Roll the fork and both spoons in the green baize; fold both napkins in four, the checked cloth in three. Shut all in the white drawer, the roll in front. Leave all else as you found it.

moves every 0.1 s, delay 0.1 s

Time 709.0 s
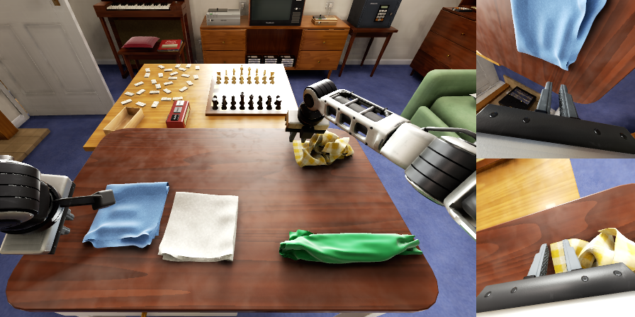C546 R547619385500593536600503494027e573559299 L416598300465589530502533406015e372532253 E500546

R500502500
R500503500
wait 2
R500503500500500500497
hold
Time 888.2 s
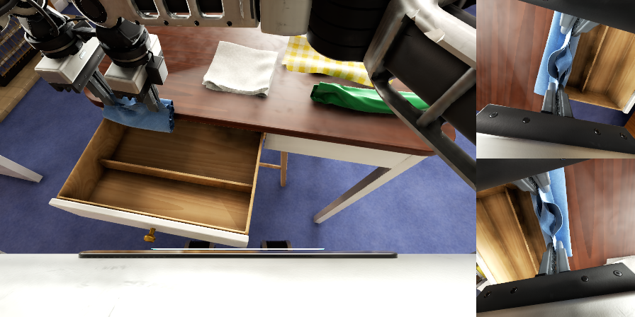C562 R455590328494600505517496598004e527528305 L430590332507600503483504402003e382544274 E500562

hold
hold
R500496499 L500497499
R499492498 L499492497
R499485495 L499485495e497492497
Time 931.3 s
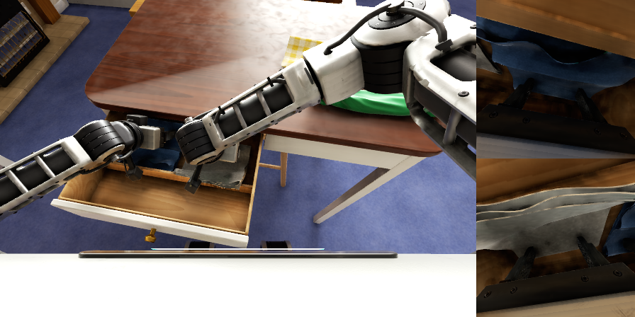C562 R487626322508589545401500517080e545541308 L444625337511576564401500517080e388573251 E500562

R503501514511500498500
R503501513510500498500
R503501512510501498500
R502501509508501498500
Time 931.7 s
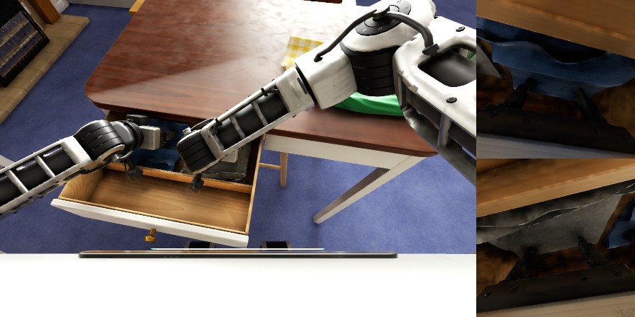C562 R488625328510579560402500517080e541542308 L444625337511576564401500517080e388573251 E500562

R501501506505500499500
hold
R501502502
hold
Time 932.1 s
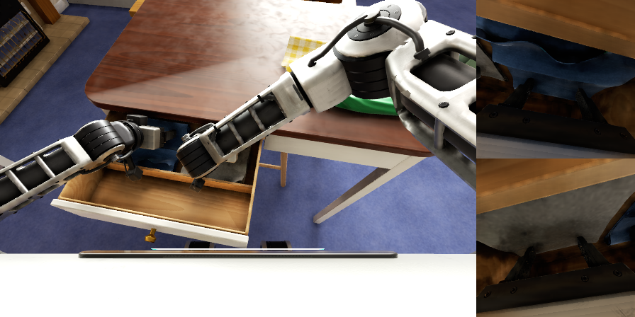C562 R488625329511576564401500517080e540543307 L444625337511576564401500517080e388573251 E500562

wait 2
L499500499499500501500
L499497497498500501500
L499493494497500501500
L498490491495500501500
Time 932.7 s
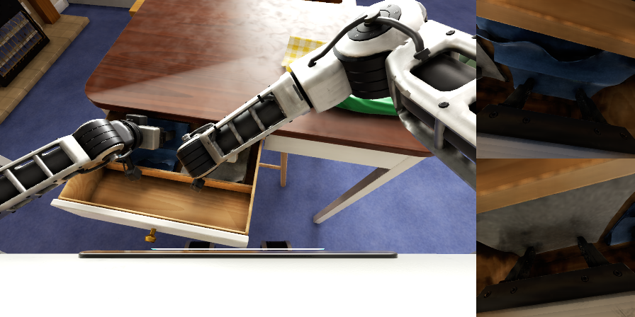C562 R488625329511576564401500517080e541543307 L443624336510578562401500517080e387572251 E500562

L497490488492500501500
L497491486489500501500
L497491485488500502500
L498491485487500502500
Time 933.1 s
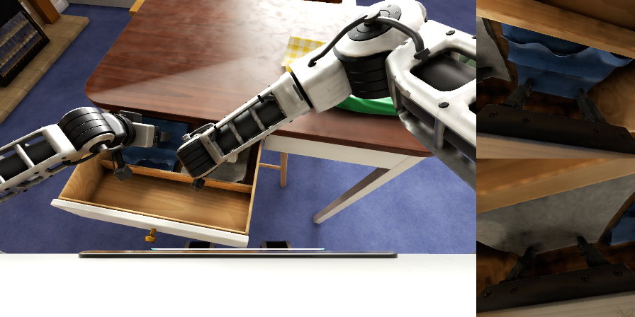C562 R488625329511576564401500517080e541543307 L442619330509586550401500517080e385568253 E500562

L497492484487500502500
L497492484487500503500
L497493485488500503500
L498494486489500502500
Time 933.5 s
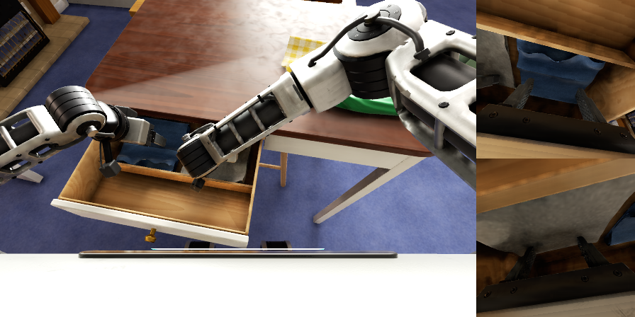C562 R488625329511576564401500517080e541543307 L441616324506593535401500517080e384567256 E500562

L498495489491500501500
L499497494494500501500
L500499497
L500500499499500500500
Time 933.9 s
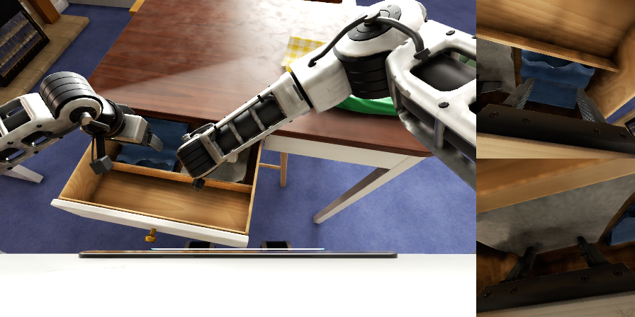C562 R488625329511576564401500517080e541543307 L440614320504597524401500517080e385566258 E500562

hold
hold
R501501500 L501502503501500500500
R501500500 L503504505502500500500
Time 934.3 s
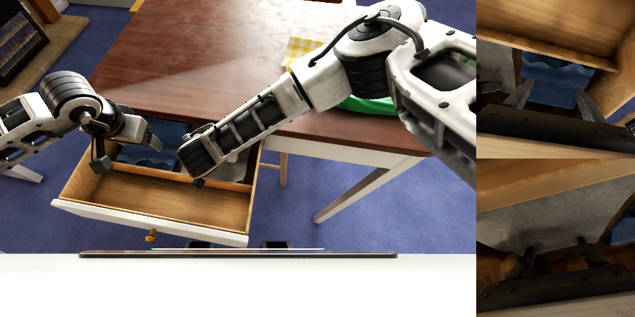C562 R488625329511576564401500517080e541543307 L440614320504597524401500517080e385566258 E500562

R500498499 L505507509504500499500
R500496498499500500500 L507509512506500499500
R499495497 L508510513506500499500
R500495497499500500500 L508510512506500499500
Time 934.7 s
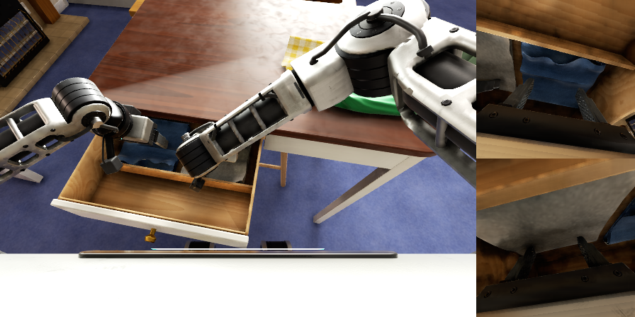C562 R488624329511577563401500517080e541542307 L443618324505595531401500517080e386568258 E500562

R499496495497500500500 L506510510506500499500
R499497494495500501500 L504510507505500499500
R498498492492500502500 L503510505503500499500
R498499490491500502500 L502510502502500500500
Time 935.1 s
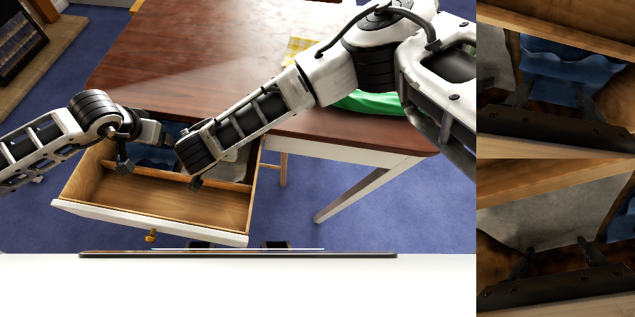C562 R488623326510580558401500517080e542541308 L445622328507592537401500517080e389571258 E500562

R498500490491500501500 L500508498
R498501490491500501500 L499506494498500500500
R499502491492500501500 L497504491495500501500
R499502492493500502500 L497502488493500501500
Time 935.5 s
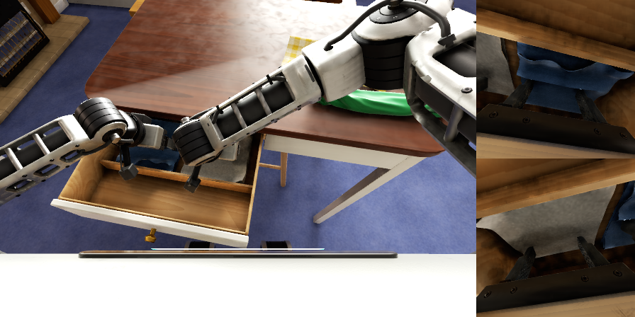C562 R487623321508588546401500517080e545540309 L445625326506593535401500517080e389572257 E500562

R498502492493500502500 L498501486492500501500
R498502492493500501500 L498501486492500501500
R499502493494500501500 L498501488493500502500
R500503494495500501500 L498501489494500502500
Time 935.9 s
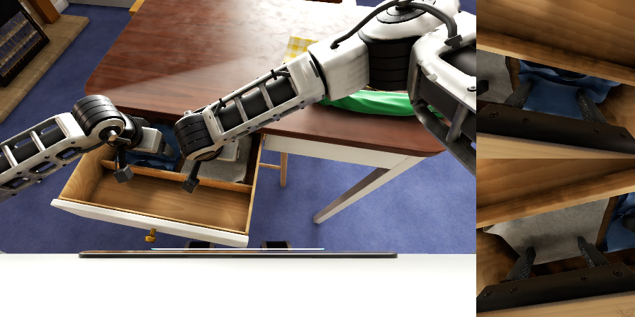C562 R486623318507592538401500517080e546541309 L444626321505596526401500517080e389571257 E500562

R500504496496500500500 L499501492496500501500
R499505498497500500500 L499502496498500500500
R499505498
R500505499 L500502499499500500500
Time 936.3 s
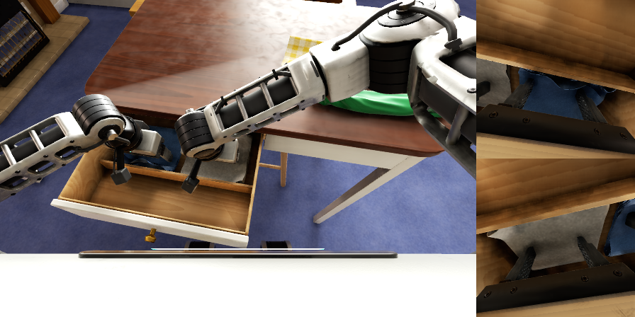C562 R486625317506594533401500517080e547542308 L444626318504598521401500517080e388571258 E500562

R500504499499500500500 L500503499
R500503500 L500503499
hold
hold
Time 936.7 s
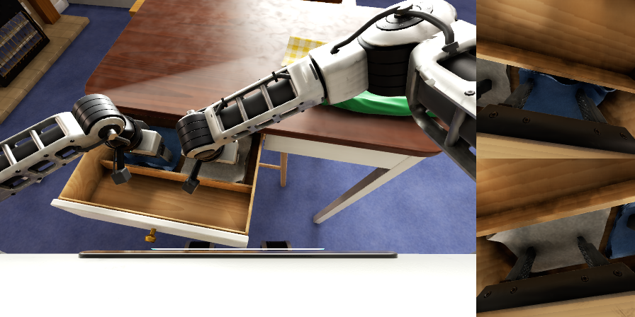C562 R486626317506595532401500517080e547543308 L444626318504598521401500517080e389571258 E500562

hold
L500503501500500500500
L500503503501500500500
L501502506502500500500
L502502509503500500500
L501502509503500500500
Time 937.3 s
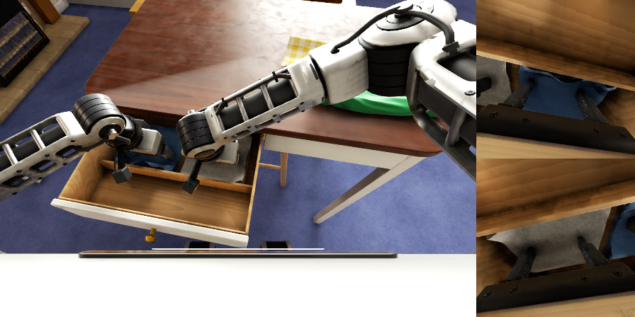C562 R486626317506595532401500517080e547543308 L444626320504597523402500517080e389571258 E500562

L500502507502500500500
hold
L500502503501500500500
hold
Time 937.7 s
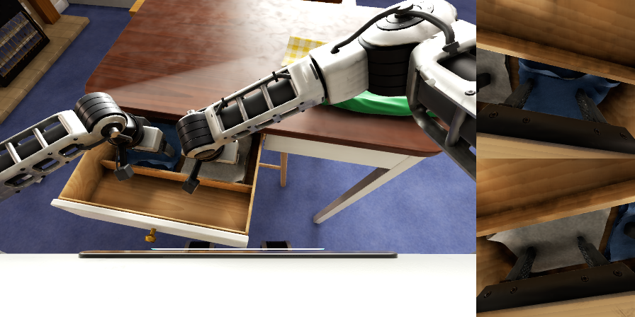C562 R486626317506595532401500517080e547543308 L444626322505597525402500517080e389572259 E500562

hold
R500502503502500500500
R501502506505500499500
R502501511508500498500
R503501514510501498500
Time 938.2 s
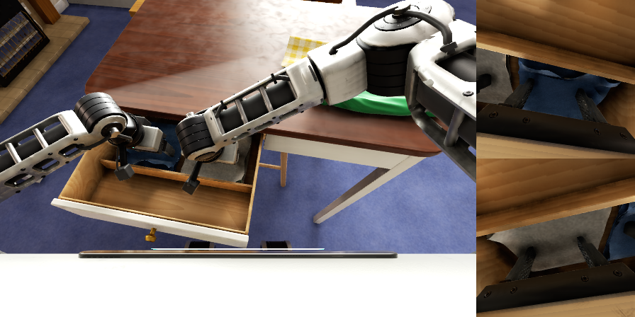C562 R486626319507592538401500517080e546542308 L445626322505597525402500517080e389572259 E500562

R503501513509501498500
R503501510507500498500
R502501506504500499500
R501502503502500500500
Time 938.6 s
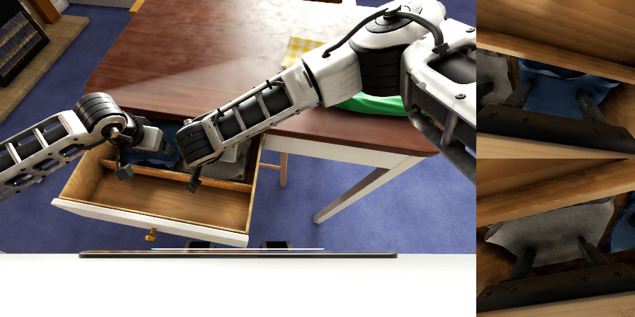C562 R487626323508588547402500517080e545542308 L445626322505597525402500517080e389572259 E500562

L499502500
hold
hold
R501499500 L499500500
R500496498499500500500 L499496499
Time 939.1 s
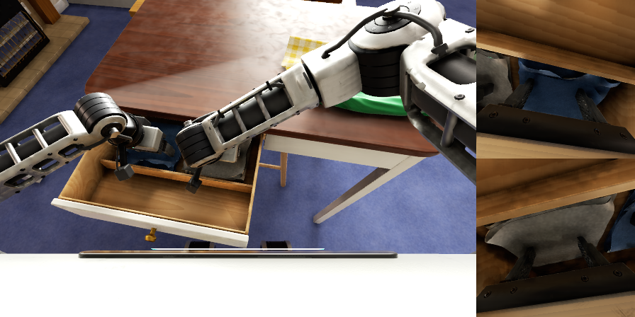C562 R487626323508587548401500517080e545542308 L444626322505597526402500517080e389572259 E500562

R500491496498500500500 L499490499
R500485494497500500500 L500485498
R500480492495500501500 L501480497
R501476489493500501500 L501476497499500500500
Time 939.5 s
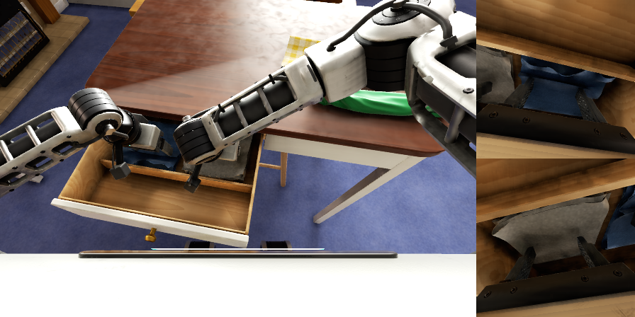C562 R487621321508589545401500517080e547539309 L444621321505597526402500517080e388570259 E500562

R502473487491500502500 L502472497498500501500
R503471487489500502500 L502470497497500501500
R503470487488500502500 L503470497
R503472486489500502500 L502471497498500500500
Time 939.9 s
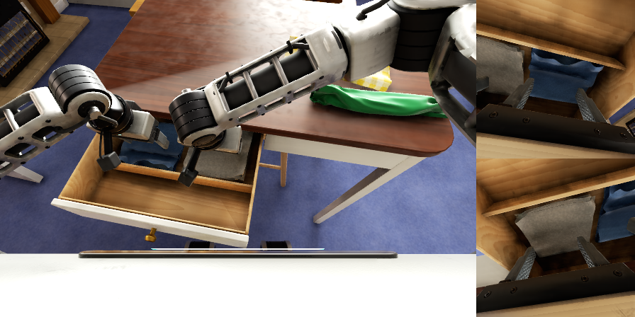C562 R488610316506594534401500517080e552534310 L445610320504597523402500517080e388568262 E500562

R502478489492500501500 L502477497498500500500
R502485493495500500500 L501485498
R501492497497500500500 L501493499499500500500
R500498499
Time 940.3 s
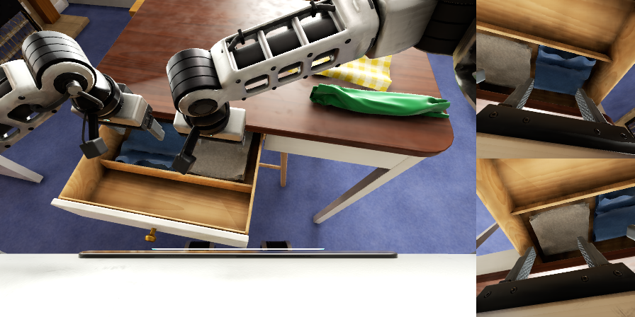C562 R489600311504598521401500517080e556529310 L446600318504598521402500517080e388565266 E500562

hold
hold
R503497500500502501486 L502497500499498500486
R507493499499504501500 L504492500499496499500
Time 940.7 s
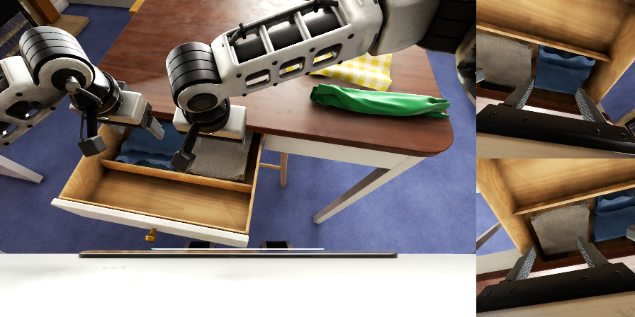C562 R489600311504598521401500517080e556529310 L446600319504598521402500517080e388565266 E500562

R512486499499507502500 L507485500498493497500e503495511
R517480499498510503500 L510480500497491497500e503489517
R522476499498512503500 L514477501496489496500e504485522
R525476499498514503500 L516476501496487495500e506484523
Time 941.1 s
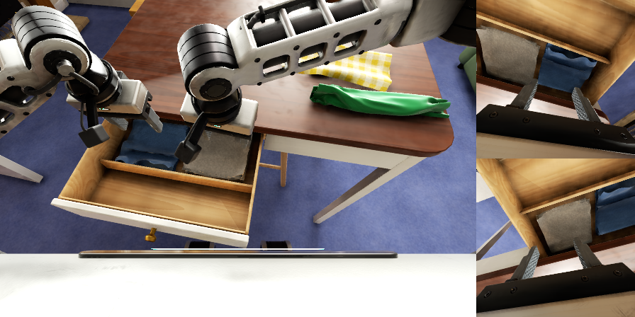C562 R495593311502598518404497529066e566525310 L450593319505598518400504506066e390562273 E500562

R530479502498515504500 L521478503496485495500e509484526
R535483504497516504500 L527482505495484496500e514484529
R541487506497517503500 L533487508495484496500e520486530
R544491508498517503500 L536491509495483495500e523487529
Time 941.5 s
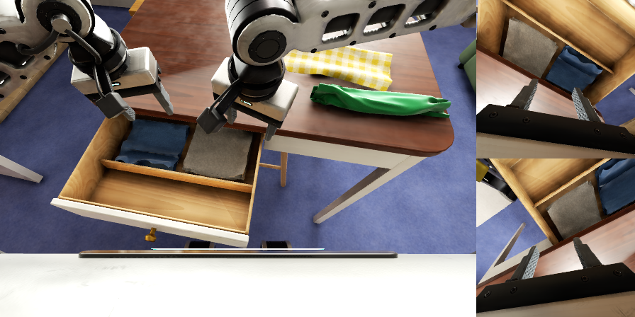C562 R509584312500599514414493550066e583522305 L460584320508599512402511482066e396555285 E500562

R546493509498518503500 L538493510495482495500e524485528
R547493509498518504500 L539493511495482495500e525485526
R547493509498518504500 L539493511495482495500e528490523
R547493509498518503500 L539493510495482495500e529492520
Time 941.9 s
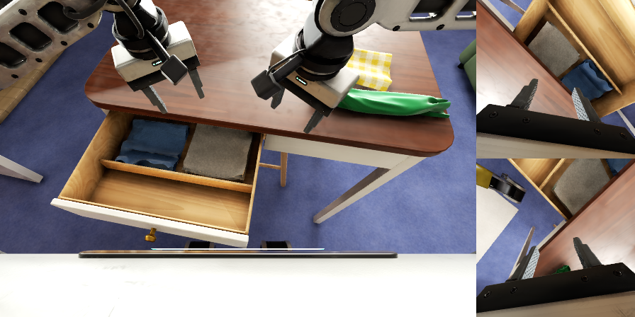C562 R529580315498599512431490572066e603522293 L476581325513599508411515456066e407549297 E500562

R547493510498518503500 L539493511495483495500e529490518
R547493509497518503500 L539493511495483495500e530492516
R547495509497518503500 L539494511495483495500
R546496509498517503500 L539495510495483495500
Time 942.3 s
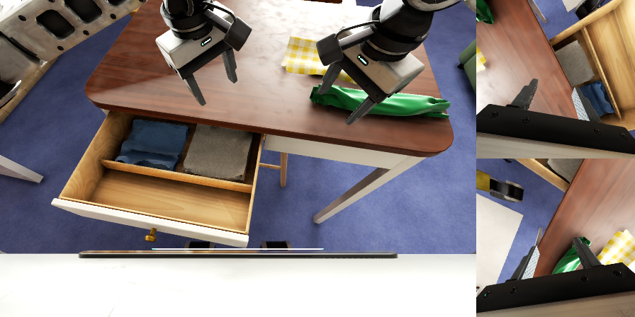C562 R547578319496599509451490586066e614522282 L491578329517598504425516436066e417546302 E500562

R546499509498516502500 L539496510495484496500
R546502509498515502500 L538499510495485497500
R546504509497514502500 L538502509495486497500
R545505509497513502500 L538503508495487497500
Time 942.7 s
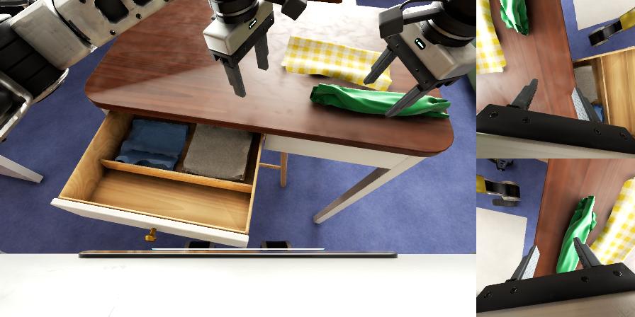C562 R567577323494600507474491596066e622524268 L508577333522597501444514419066e432546307 E500562

R545506509497513501500 L538503509495487498500
R545507509498514501500e504500487 L538503509495487498500
R545506509498514501500e503498488 L538503509495487498500
R545506509498513501500 L537503509495488497500
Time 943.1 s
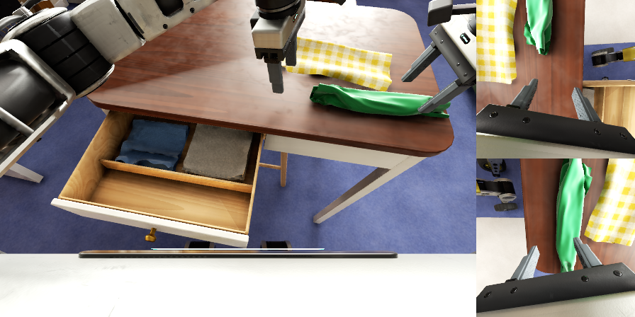C562 R587580327492600504494495600066e625525261 L525578337525597498461508408066e448544308 E500562

R542505508498512502500 L535503508495488497500
R537505507498511501500 L531502507496489498500
R527504505498508501500 L523501505497492499500
R517502504499505500500 L514501504498495499500
